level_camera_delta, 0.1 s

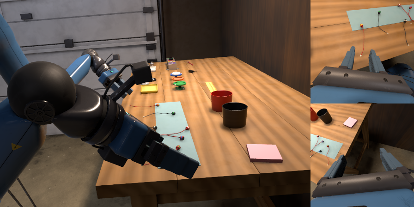R 8 226 384, 67 64 38, 50 0 -87, 94. L -148 319 1072, 67 68 -30, -41 0 -91, 40. Camera 377, -3 33 94, 100 8 0

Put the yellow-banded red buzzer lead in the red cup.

R500500500 L501505499500500500478
